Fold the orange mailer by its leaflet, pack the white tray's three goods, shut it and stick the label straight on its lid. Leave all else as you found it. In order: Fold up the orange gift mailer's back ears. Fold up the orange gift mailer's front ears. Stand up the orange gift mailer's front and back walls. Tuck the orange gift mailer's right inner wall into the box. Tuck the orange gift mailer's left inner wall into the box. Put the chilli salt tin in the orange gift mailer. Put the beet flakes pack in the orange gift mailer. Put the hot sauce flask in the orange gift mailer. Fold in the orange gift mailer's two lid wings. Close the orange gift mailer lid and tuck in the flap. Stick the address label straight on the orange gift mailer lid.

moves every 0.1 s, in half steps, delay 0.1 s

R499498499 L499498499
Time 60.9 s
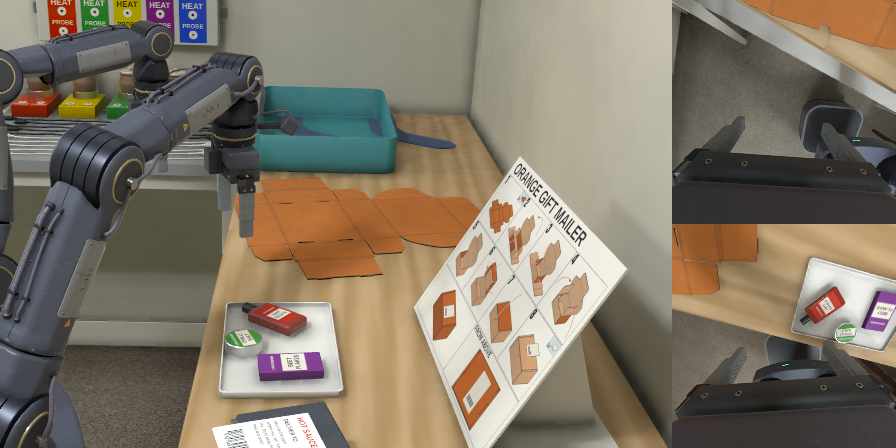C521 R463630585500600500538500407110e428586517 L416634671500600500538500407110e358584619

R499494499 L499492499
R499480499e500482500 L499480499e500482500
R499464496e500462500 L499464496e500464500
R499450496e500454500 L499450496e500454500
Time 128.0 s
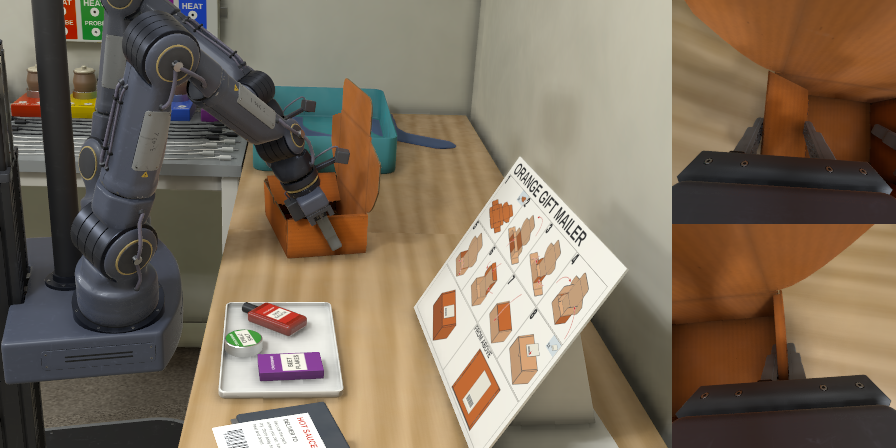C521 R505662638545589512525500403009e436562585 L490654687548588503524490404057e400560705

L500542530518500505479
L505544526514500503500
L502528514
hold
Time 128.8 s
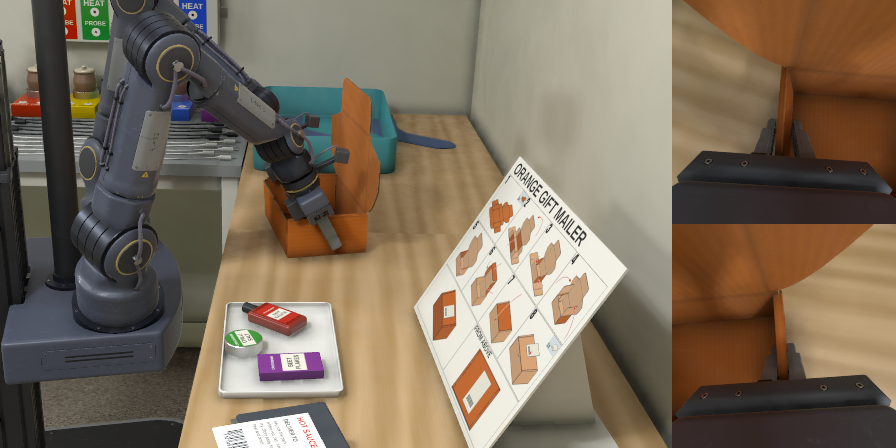C521 R505662639545588512525500403009e436562585 L491662691546588511524499403018e406560699

L500502500501500499500
L499502499501500499497
L499508499500500497500
L499516499
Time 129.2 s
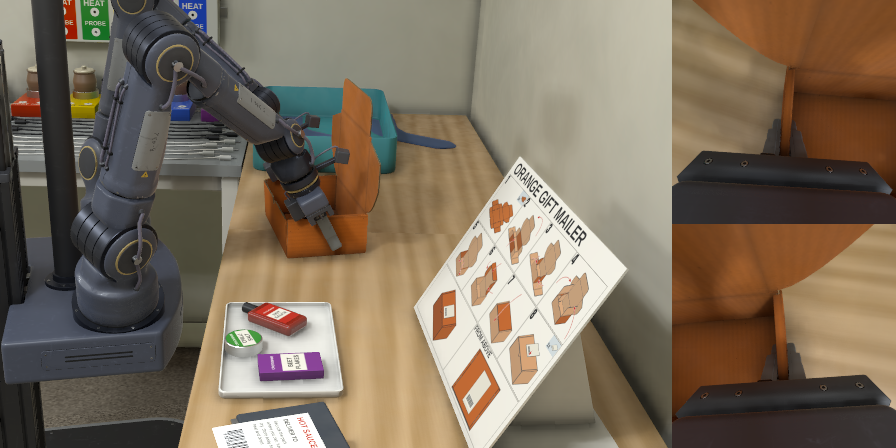C521 R505662638545589512525500403009e436562585 L491662691545588511524500403009e406560699

L499522499
L499528499
L499530499500500500507
L499532499
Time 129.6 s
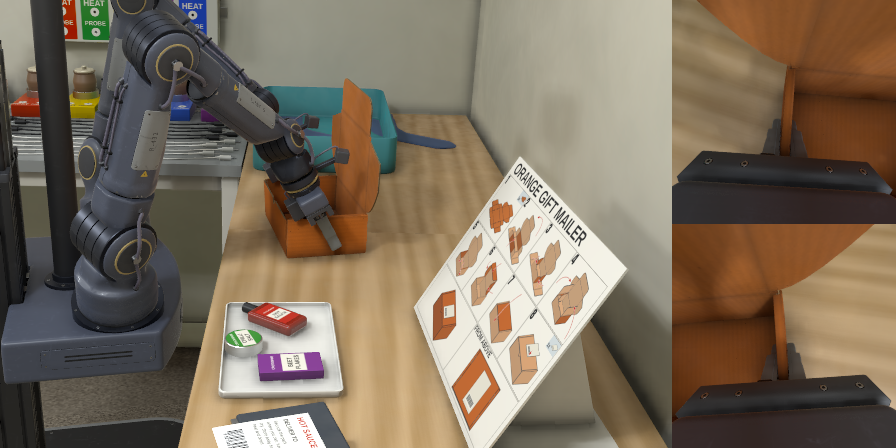C521 R504662638545589511525500403009e437562585 L491662692545588512525500403010e406560699

hold
hold
R501498501500500497535 L501514501500500494534
L501506501
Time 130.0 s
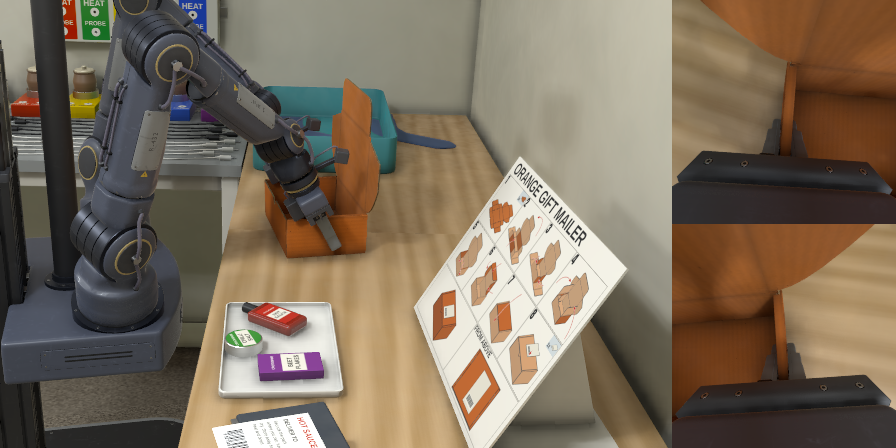C521 R504662638545589511524500403009e436562585 L491663691543590511524500403024e407560699

L501504501
hold
hold
R497496500500500500500 L500502500
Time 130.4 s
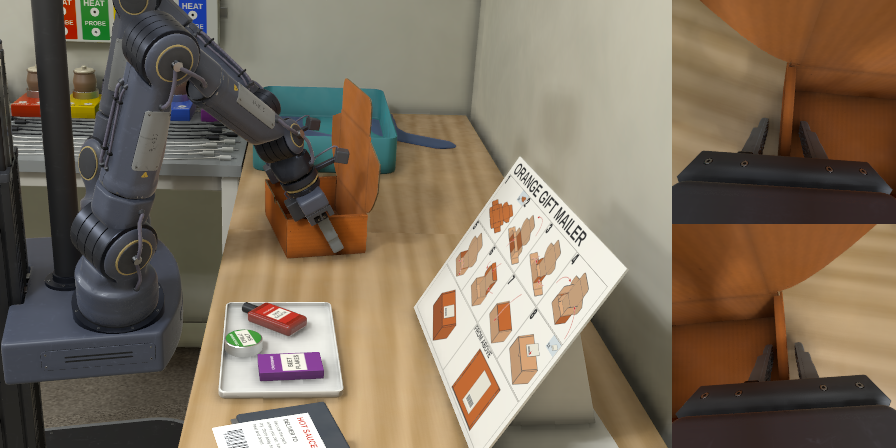C521 R505662638546588511525500403044e436562585 L491663691544589511525499403044e407560699

R490474498498500504500 L494480500501500501500
R485448495497500508500 L487450498500500506500
R479424492498500513500 L479418495498500510500
R473414492498500515532 L473400495497502514496
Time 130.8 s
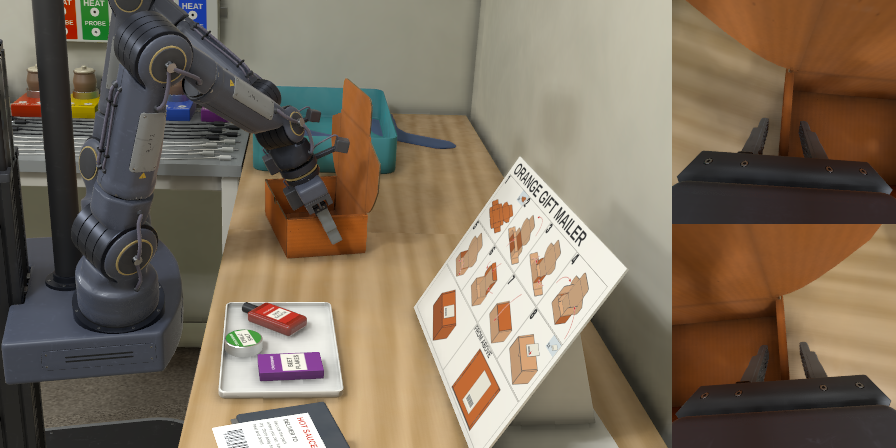C521 R503654637542590510524500403044e434562582 L489656691541591511525500403044e404560702

R474430486497502514500 L476412503495508513500
R474454478497504511500 L481430515497514508500
R471476456497508511500 L486444532497526506500
R465488435498512513500 L488452543497534503500
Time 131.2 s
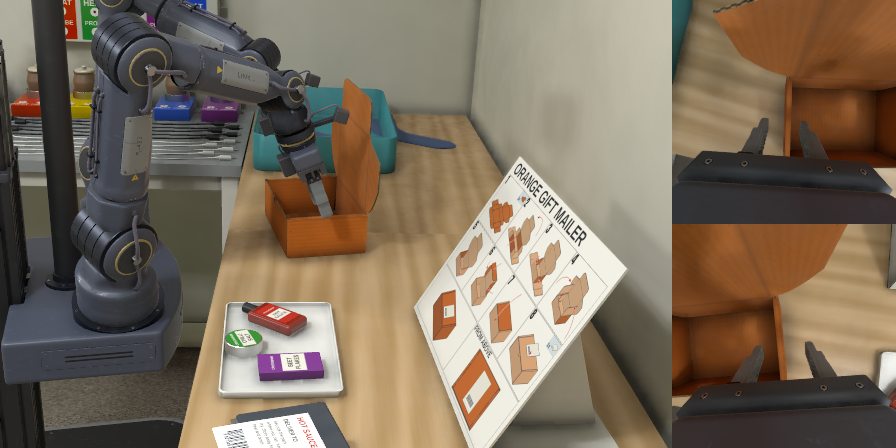C521 R498642634533594508523500403067e428562576 L485639693535594506517499401044e394560711

R457494417498516513500 L488456549496538501500
R453498407498518513500 L491460546496538501500
R452500403498518513500 L495462542497540500500
R452502400498518513500 L500464538496540498500
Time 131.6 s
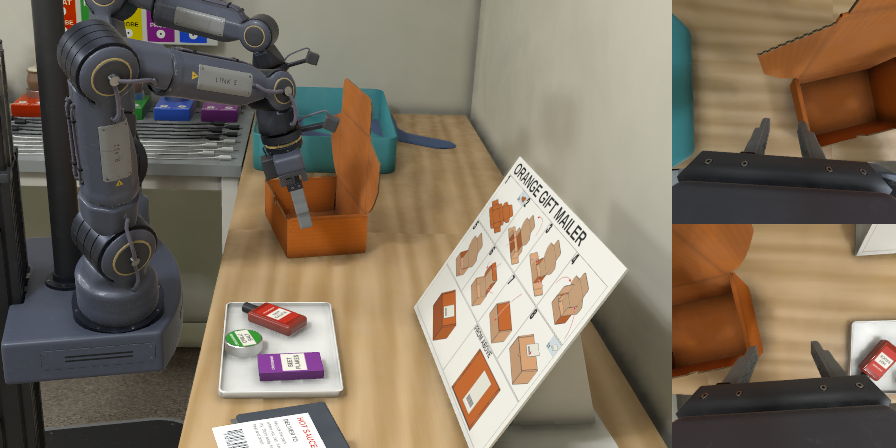C521 R488641613524597503509501400076e414564564 L483630704533594491486496401040e387562719

R458504400498518510500 L504468531496540496500
R465508402498516507500 L507472526496538496500
R469512398498516504500 L510472520496538496500
R473516400498514504500 L513474515495538494500
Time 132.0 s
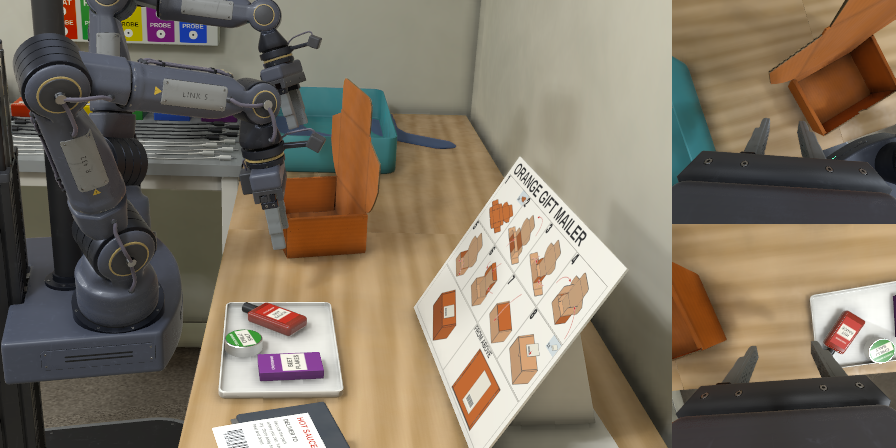C521 R480642592519598500497500400076e401569557 L485623710531593479458493409040e389562719

R479518400499512501500 L518476514496538493500
R482518400500512500500 L519478512496538493500
R480518399500514500500e458516492 L519478509495538491500
R481520396499514501500e465514494 L521478508495538491500
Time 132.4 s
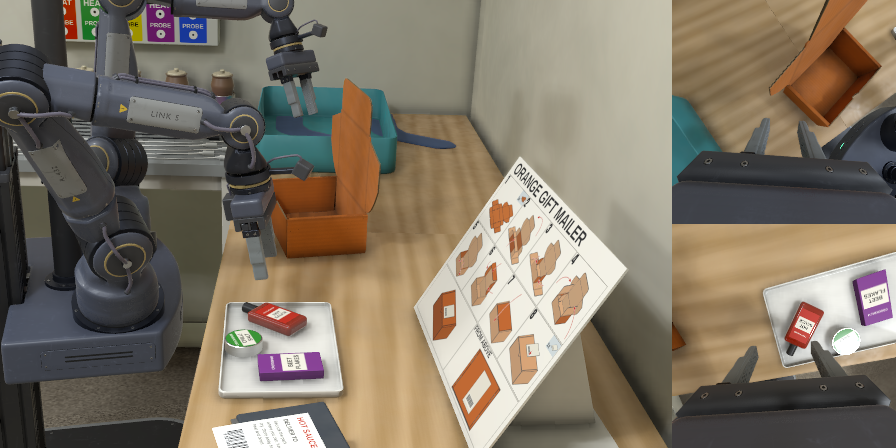C521 R476646573518598499489501401076e393571555 L488619712529590468437493423040e393562718

R480520399497512500500e473508500 L522478507495538491500
R482518400499512499500e478504506 L524480505495538491500
R484514420499510499500e487502504 L522480504493538493500
R486510437499508501500 L525480504493538493500
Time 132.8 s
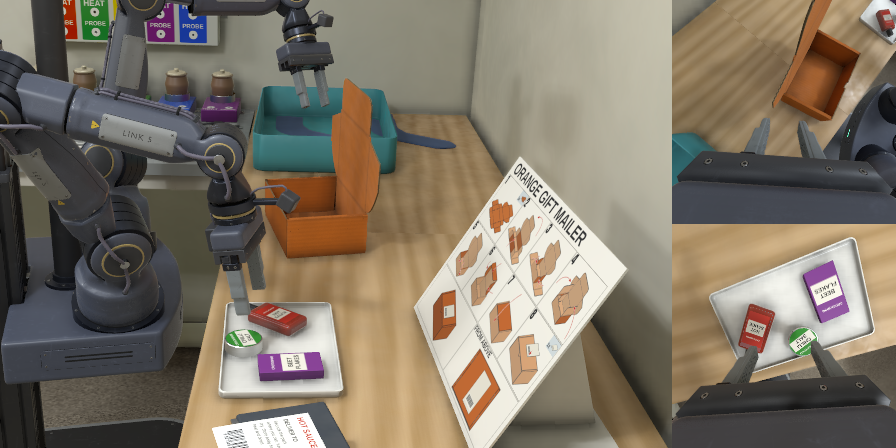C521 R472650552518598497480501402076e386573555 L493614713524587457418494443040e403562716

R493504466 L525480504495538491500
L522482504495536491500
R500498500499502499500 L517484504495530491500
L511488503495522494500
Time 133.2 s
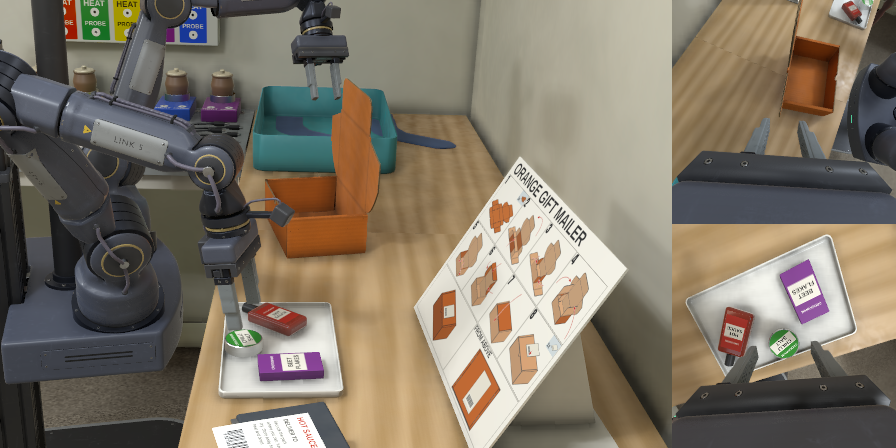C521 R471651546517598496478500402076e385573555 L499610714516584448405498468040e415565717

L506492500497514497500
R497500500
hold
hold
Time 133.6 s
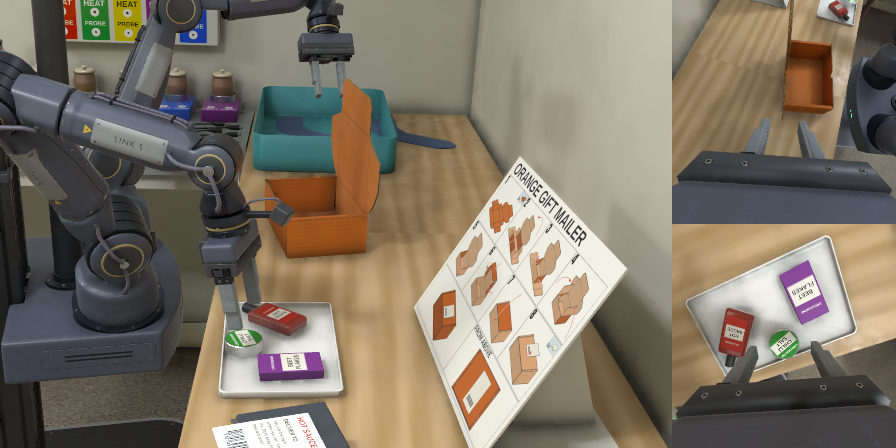C521 R471651546518598496477500403076e385573555 L500609714513583446403499476040e420568717

hold
hold
R496526501
R494550503
R494556503
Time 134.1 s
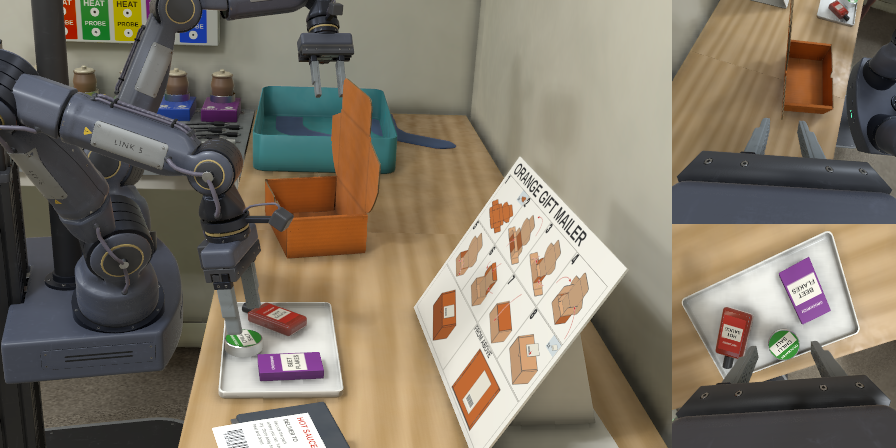C521 R470657546517598496477500403076e387572556 L500609714513583446403499476040e420567717

R496544501
R497528500
R497514500
hold
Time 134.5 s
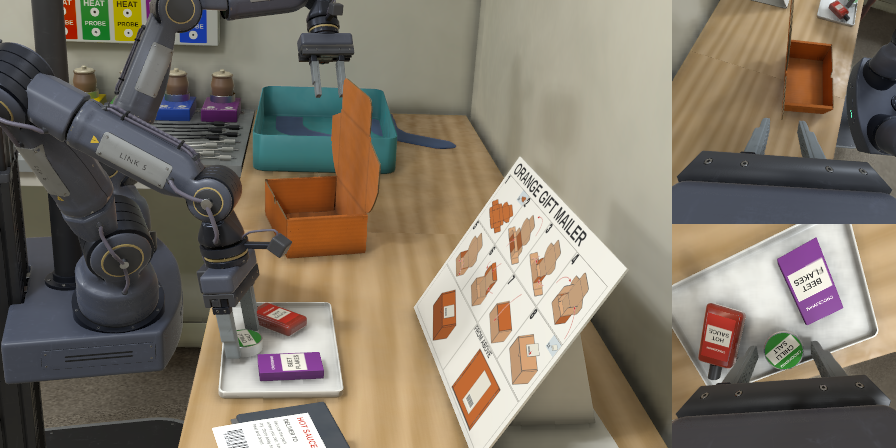C521 R470663546517598496477500403076e390571557 L500609714513583446403499476040e420567717

hold
R500500500500500500474
hold
hold
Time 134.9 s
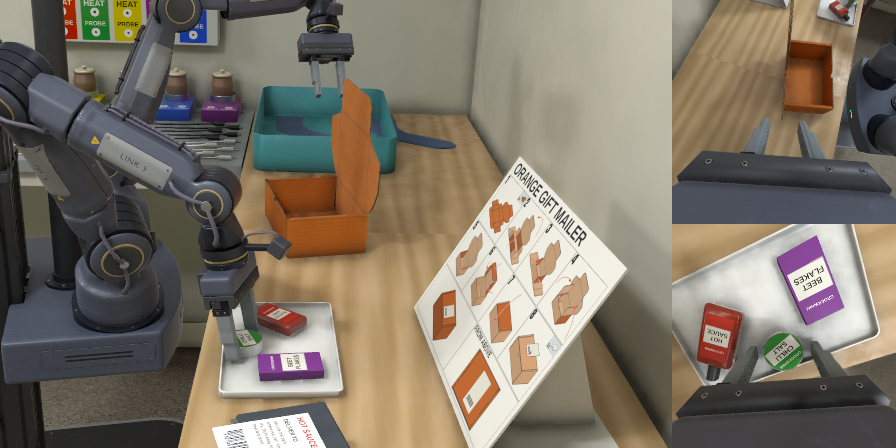C521 R470664546517598496477500403069e391571557 L500609714513583446403499476040e420567717

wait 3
R497498500500500500494
hold
hold
R499474501
R498450504
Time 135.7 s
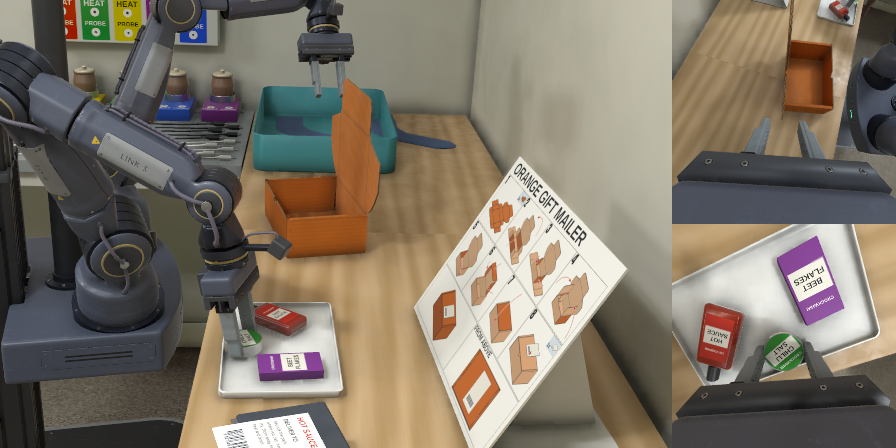C521 R470664546517598496477500403054e391571557 L500609714513583446403499476040e420567717

R498442513500498500500
R502450526500496500500
R509458549500494500500e493508490
R512466573501490501500e505504490
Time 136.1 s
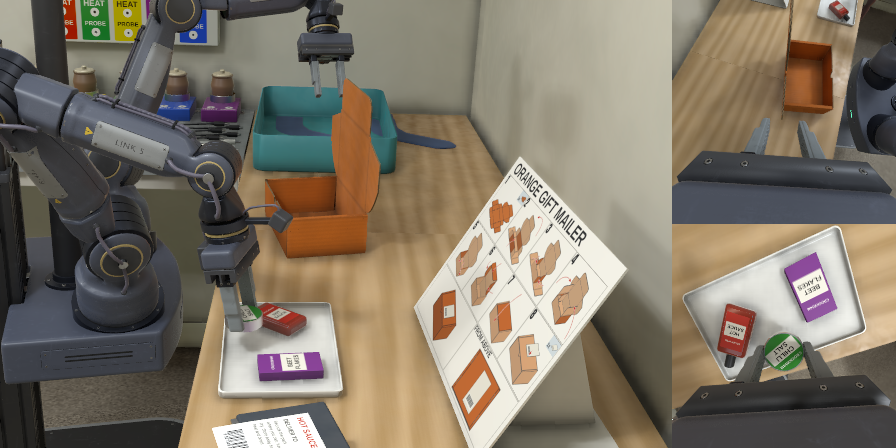C521 R471652550517598496479500402054e385573556 L500609714513583446403499476040e420567717

R516472591501488501500e519498494
R518476603500488500500
R519478604501486499500
R519478607501486499500
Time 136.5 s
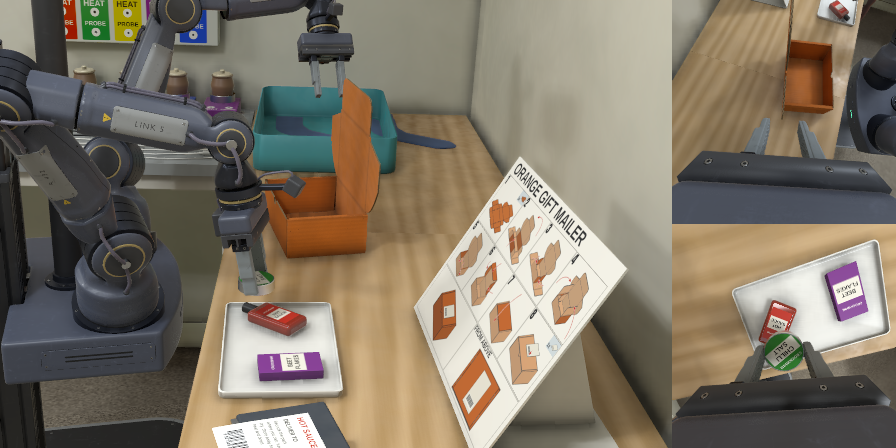C521 R475647570517598497487499401054e391572555 L500609714513583446403499476040e420568717

R521478609501486499500
R522478610500486500500
R522480607503486500500
R523484609503488500500
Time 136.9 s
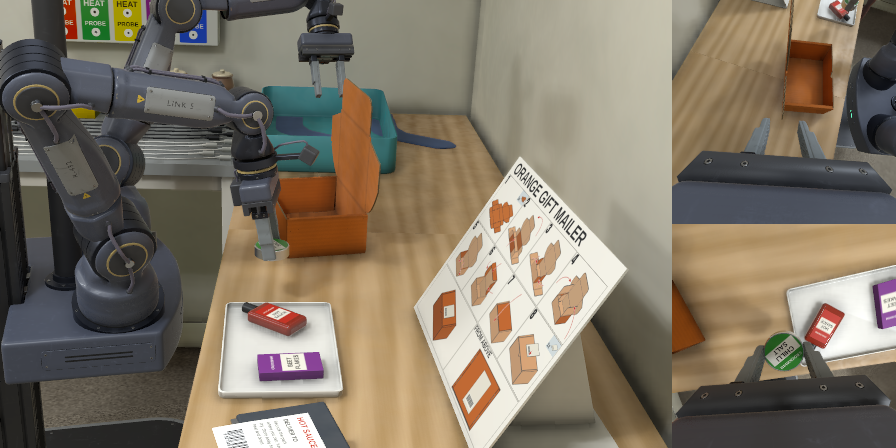C521 R479643590518598499496499400054e400569557 L500609714513583446403499476040e420568717

R527490603501488499500
R531492608500488500500
R533496608500488500500
R532498603501488499500
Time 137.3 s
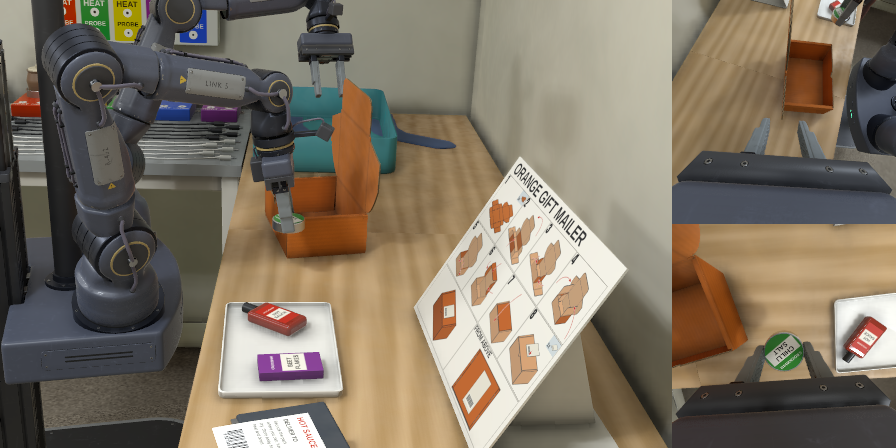C521 R486640616517599500506499400054e420563568 L500609714513583446403499476040e420568717

R534498602501488499500
R534498605501490499500
R534500605501490499500
R534500605501488499500
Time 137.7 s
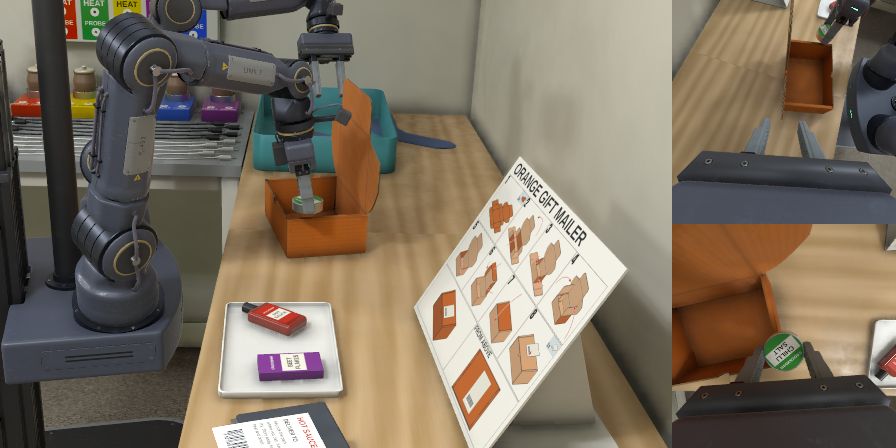C521 R492640635517599502513500401054e431562578 L500609714513583446403499476040e420568717

R534498605501488499500
R532498601500488500500e550514582
R527502583500492500500
R519512559501494499500
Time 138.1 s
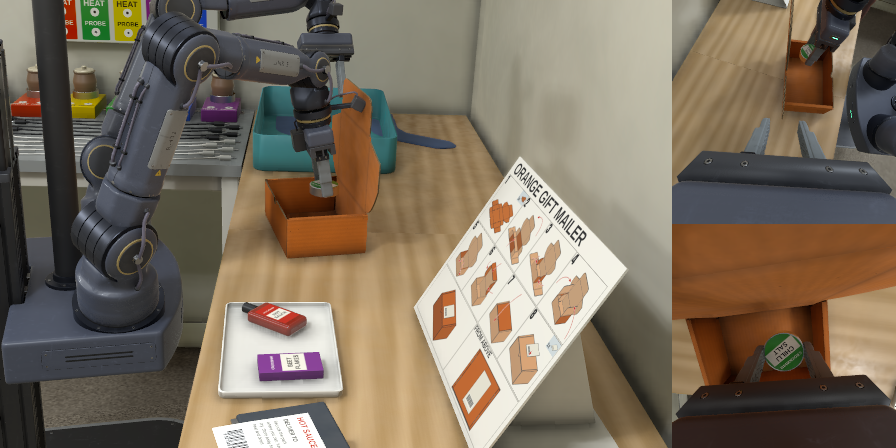C521 R499640657517599503522500402054e443564595 L500609714513583446403499476040e420568717

R509534530
R504560513501498499500 L499498499
R501584501
R499596499
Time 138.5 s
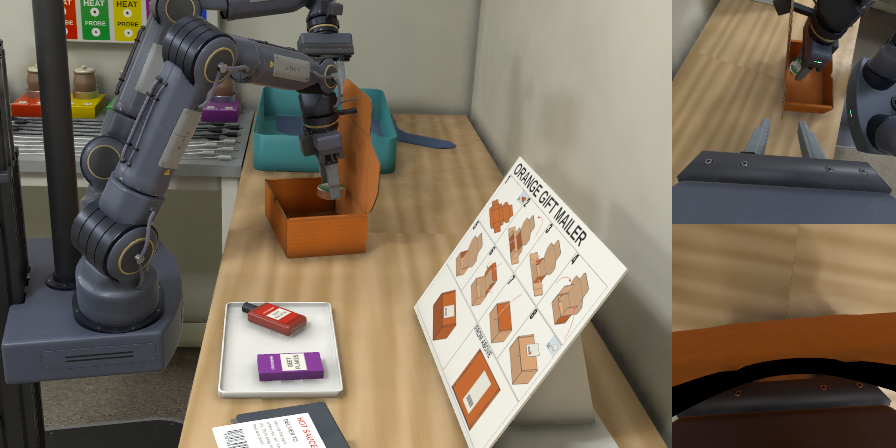C521 R502647666517598504524500403054e448567603 L500609714513583446403499476040e420568717

R499570499
R499540496
R500514497
R499506499
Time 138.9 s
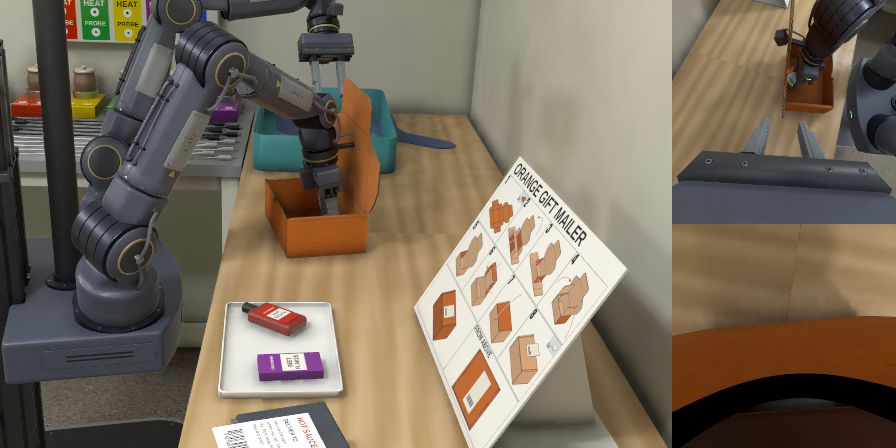C521 R503663666517598504524500403054e452569606 L500609715513583446403499476040e420568717

hold
hold
hold
R499498499500500500510
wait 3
